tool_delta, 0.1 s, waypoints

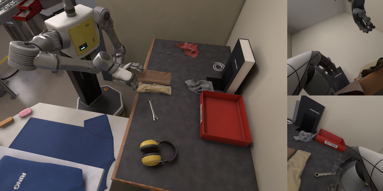R -74 747 674, 25 97 4, 87 -21 -44, 26, tips 15 30 134, 25 72 135, 6 72 135, -11 72 131. L -40 880 906, 85 31 -42, -28 95 14, 60, tips 13 -14 134, 25 -90 136, 6 -91 135, -11 -89 131. Base. Camera 1820, -1 78 62, 100 1 0

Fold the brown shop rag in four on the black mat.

R500500500500500501501t500500500m500499500 L500501500500500500492t500497500i500505500m500506500r500505500 B500500500
